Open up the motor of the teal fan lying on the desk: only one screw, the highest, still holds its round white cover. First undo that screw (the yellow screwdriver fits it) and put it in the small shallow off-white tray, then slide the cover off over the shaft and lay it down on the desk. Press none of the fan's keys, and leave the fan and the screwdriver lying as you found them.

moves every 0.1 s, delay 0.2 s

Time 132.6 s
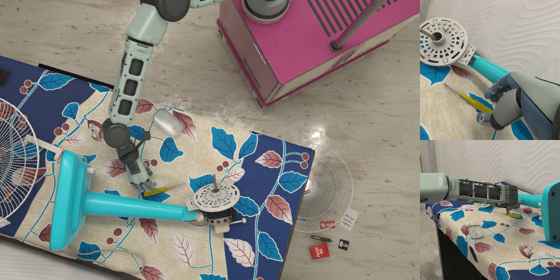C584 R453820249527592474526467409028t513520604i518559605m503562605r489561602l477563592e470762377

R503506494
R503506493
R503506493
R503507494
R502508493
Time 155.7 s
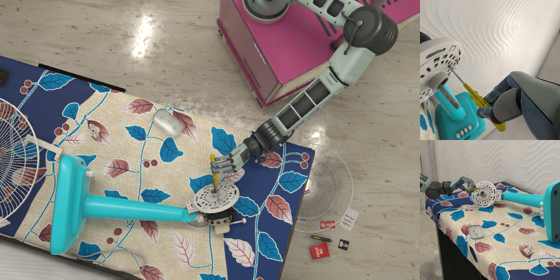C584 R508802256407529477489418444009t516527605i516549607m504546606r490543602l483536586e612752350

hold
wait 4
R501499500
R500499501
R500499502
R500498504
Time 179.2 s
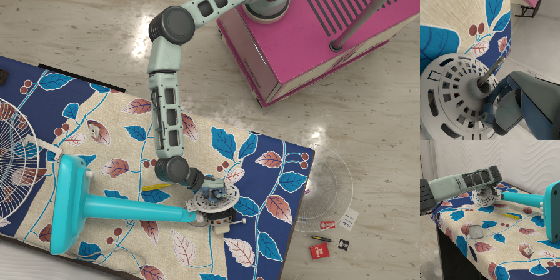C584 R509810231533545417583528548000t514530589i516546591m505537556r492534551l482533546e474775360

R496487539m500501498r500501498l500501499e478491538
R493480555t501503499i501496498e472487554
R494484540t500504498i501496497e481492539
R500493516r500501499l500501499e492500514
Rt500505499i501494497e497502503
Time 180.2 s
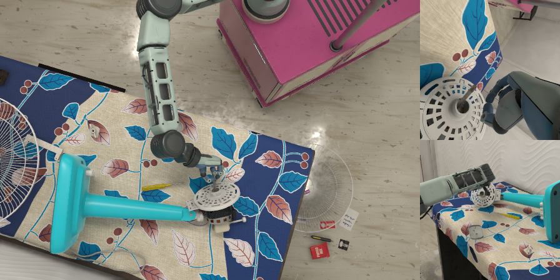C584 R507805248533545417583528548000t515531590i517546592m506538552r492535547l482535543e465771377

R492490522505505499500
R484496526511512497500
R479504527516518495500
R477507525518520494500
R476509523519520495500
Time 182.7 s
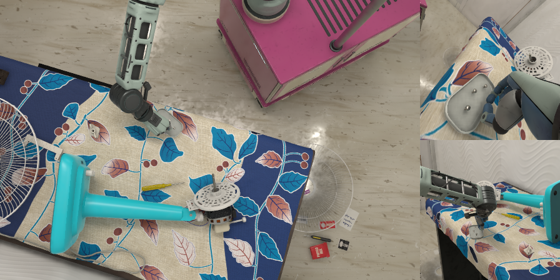C584 R460829295495599491585500447000t514531590i515545592m506538552r492536547l482535543e474744400

R502506502
R501505501
hold
hold
hold
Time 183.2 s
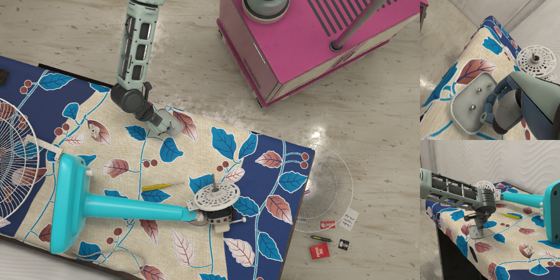C584 R460832295495599491585500448000t515530590i516545592m506538552r492536547l482535543e473745400

Rt500503499i501495496
Rt500501500i501498499
Rt500499500i500501500
Rt500498500i500502500
Rt500496500i499504500
R501499500t500496500i499504500
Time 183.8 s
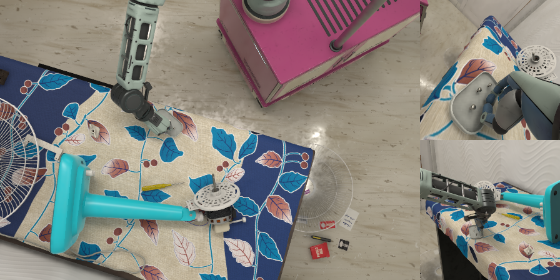C584 R460832295495599491585500448000t515530590i516546592m506538552r492536547l482535543e473745400

Rt500499500i499505500m500499504r500498502l500499503
Rm500498506r500497503
Rm500499506r500499504l501499505
Rm500500505r500499503l500499502
Ri500500499m500500504r500500502l500500501
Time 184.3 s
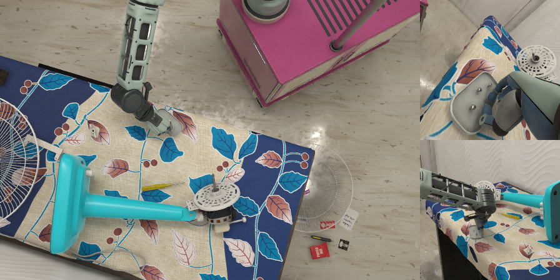C584 R460832295495599491585500447005t515527590i515551592m506537556r492534549l481534545e473745400

Rr500500502l500500501
Rr500500502l500500502
R501498500m500500501
R501492500r500500502
R500484500r500500502l501500502
R500478500
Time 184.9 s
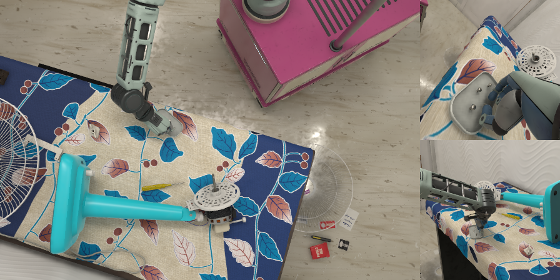C584 R460832295495599491585500447004t515528590i515552591m506536562r492534553l482533548e473745400

R501476500
R501478500
R500484500
R501490500
hold
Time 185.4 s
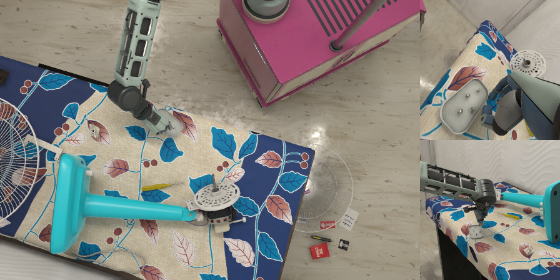C584 R460822295495599491585500448004t515528590i515552591m506536562r492534555l482533550e476741402

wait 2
Rt500499501i500500502
Rt500494506i499507508m499501508
Rt499481514i500519514m498509526
Rt500470513i502531511m498532540
Rt499470507i505527505m500549534
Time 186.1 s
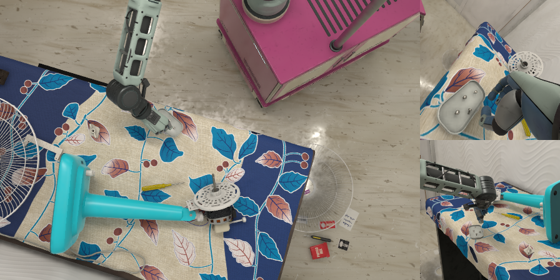C584 R460820295495599491585500448009t515524594i514556597m505536566r492534555l482533550e477740402

Rt498479500i505515500m501540517
Ri504507498m502525502
Rm501511500
hold
R505497498499496503500t500507501i500494500m500489500
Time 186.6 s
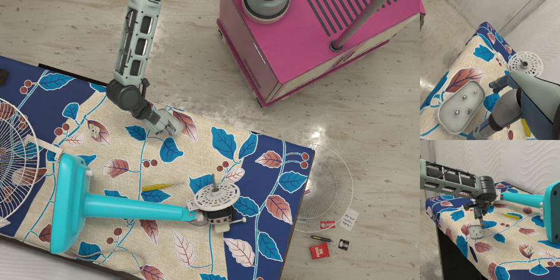C584 R460820295495599491585500448081t513491604i519587605m505585605r492534555l482533550e477740402

R514494493498488508500t500511501i500490500m500489500
R522491489496481513500t500514501i500490500m500489500
R526489487495477516500t500512500i500490499m500495500
R526488486495476517500t500504500i500496500m500495500
R527488485495475517500t500504500i500496500m500495500
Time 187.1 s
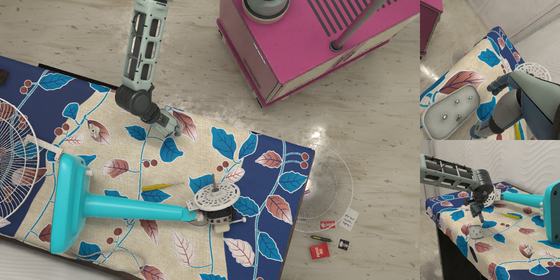C584 R467817292483597484593510466062t513502605i520576606m505577606r492534555l482533550e480738400

R526489486495476517500t500503500i500499500m500499500
R526489486494476517500t500508500i500497500m500498500r500500499l500500499
R526489487495476516500t500501500i500499500r499500500l500499500
R526489487495476516500m500498500
R526489486495476517500r500500501
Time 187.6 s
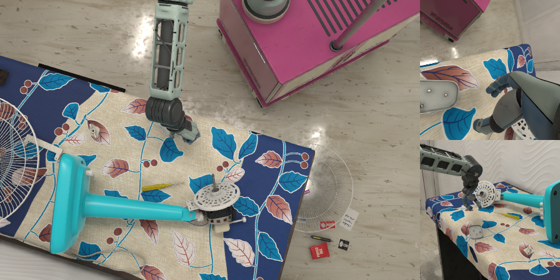C584 R480811283466586462592539507049t513510605i520570605m505572606r492534555l482533550e489732395

R525489487495476517500
R525489487495476516500
R524490487494476516500e517491496
R525490487494475517500
R525489487495476517500
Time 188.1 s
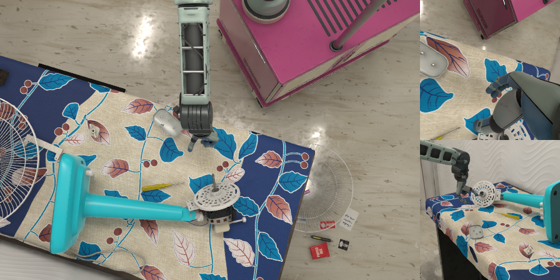C584 R493806275465570438564567539050t513508605i520570605m505571606r492534556l482532550e497728392

R524490485495476517500
R523492483495476516500
R519497480495479514500
R513504475496484511500
R506511472498490507500
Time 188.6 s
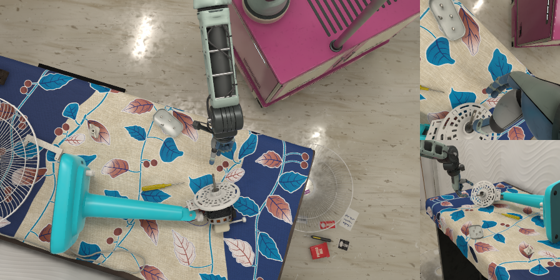C584 R507801265479553418519584550050t513508605i520570605m505571606r492534556l482532550e505724390

R500516472499496503500
R497518472
R496517473
R496515477
R497512482
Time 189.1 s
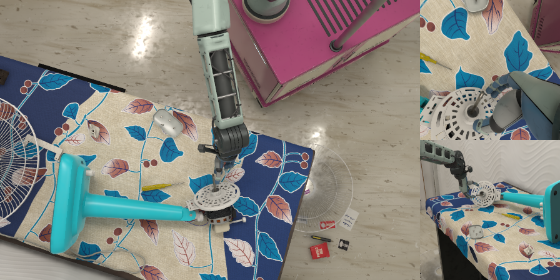C584 R508808250485549414505587549050t513508605i520570605m505571606r492534556l482532550e503731376

R498508486
R498507487
R498504490
hold
R501499500
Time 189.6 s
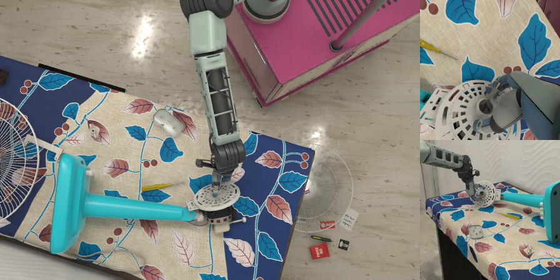C584 R506815240485549414505587549050t513508605i520570605m505571606r492534556l482532550e501739366

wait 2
Rt500505500i500495500m500495500
hold
Rm500495500
Rt500504500i500495500m500494500
Rt500504500i500495500m500495500
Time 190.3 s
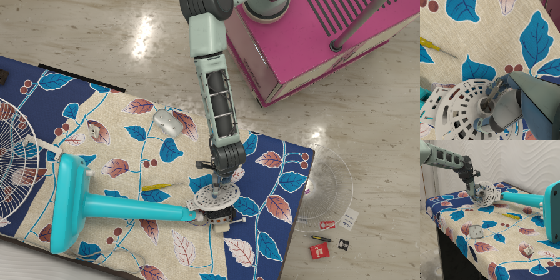C584 R506815240485549414505587549044t513511605i520567605m505567606r492534556l482532550e501740365

Rt500504500i500495500m500494500
Rt500504500i500495500m500494500
Rt500505500i500495500m500494500
Rt500505500i500495500m500500499
Rt500506499i500497499m500496498
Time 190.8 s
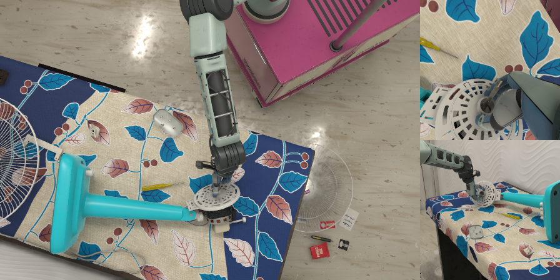C584 R506815240485549414505587549032t513516605i520561605m505561606r492534556l482532550e501740365

Rt501520494i499491497m500489495r500500498l500501498
Rt503532488i498485495m500483493l501500498
Rt502525491i498487496m500486495r500500497
Rt502525491i498486496m500485495l501500498
Rt503526491r500500498
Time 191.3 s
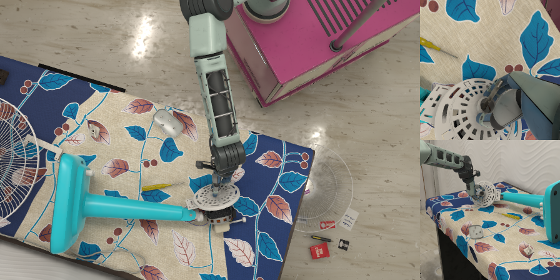C584 R506815240485549414505587549027t513519604i520558605m505559605r492534554l482533549e501740365

Rr500500498l500500498
Rt503528490m499485494r500500498l500500498
R500498501499503500500t503529490i498485496m499484494r500500498
R501497500497509500500t503529489r500500498l500500498
R501496500495510499500t503530489i498485495r500500498
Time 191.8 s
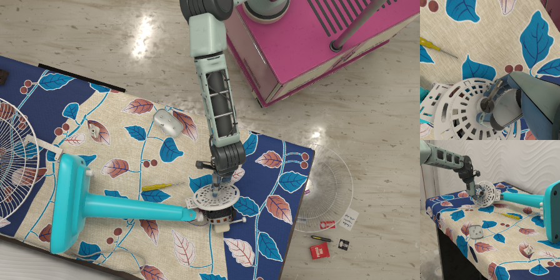C584 R506815240485549414505587549027t513519604i520558605m506558605r492534551l483533546e501740365

R501497500493506499500t503531488i498483495m500482493r500501498l500501498
R501498501491502499500t503534485i498481493m499480491
R501499502490500498500
R500500503488500498500r499501499l500501499
R500499504487500498500
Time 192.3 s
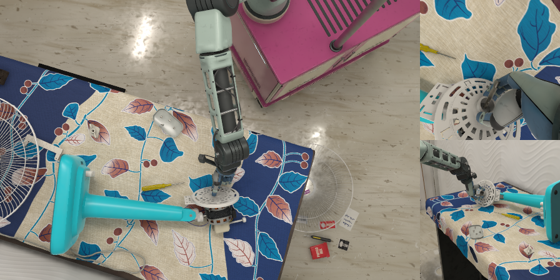C584 R506814239475540412512591539026t513520604i520558605m505559606r492534548l482534544e504736367

R500499505487500498500
R500500506487500498500
R500500507490499499500
R500499510t503533486r500501499l500501500
R499498510499500500500
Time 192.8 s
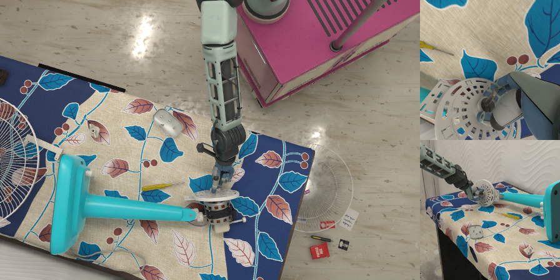C584 R506815241477518404516598515026t513520604i520558605m503559605r491535547l482535543e509730372

hold
hold
R501498501
hold
R500498505
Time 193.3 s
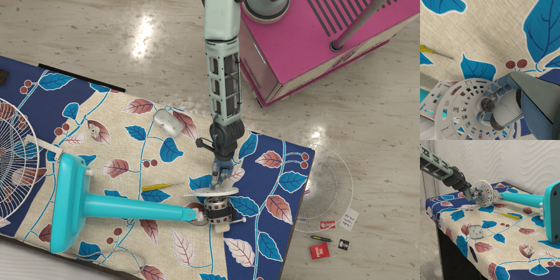C584 R505815244477516404516598513026t513520604i520558605m503559605r491536547l482535543e512728374

R499497512
R498495518
R497493523
R497492527
R496489531t502534486i498480493m502481492
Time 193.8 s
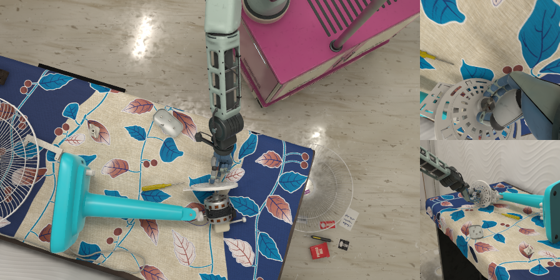C584 R505814249477516404516598513026t513520604i520558605m503558605r491536547l482535543e513725377

R503487531501502498500
R516483528505506495500
R530481521509509492500
R539479517511512490500
R540482511513515488500
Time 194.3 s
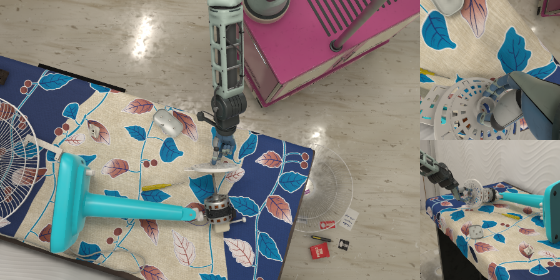C584 R508807265473522406522596517026t512519604i522557605m506558605r491536547l482535543e514718391

R534489503515517486500
R526496496516518484500t505535485i496483494m498481492
R520501491516518484500
R517504488517518484500
R515506487517518485500
